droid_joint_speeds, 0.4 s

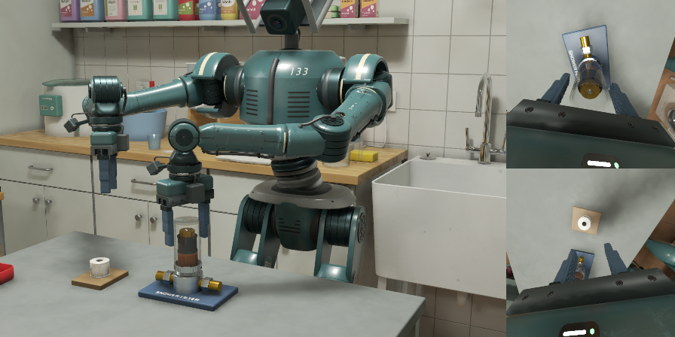R joints 75 42 -65 91 -102 101 109, 517 -221 209, 6 4 -100, -89 -44 -7, 50. L joints 75 3 -75 61 -110 95 124, 535 -10 129, 0 1 -100, -93 38 0, 74. Torso joints 441. Base. Camera 1613 687 528, -87 -44 -20, -45 89 0

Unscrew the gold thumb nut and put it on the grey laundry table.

[0.00, 0.00, 0.00, 0.00, 0.00, 0.00, 0.00, 0.55, -0.01, 0.00, -0.01, -0.01, -0.01, -0.02, -0.01, 0.33, 0.000, 0.000, 0.000, 0.000]
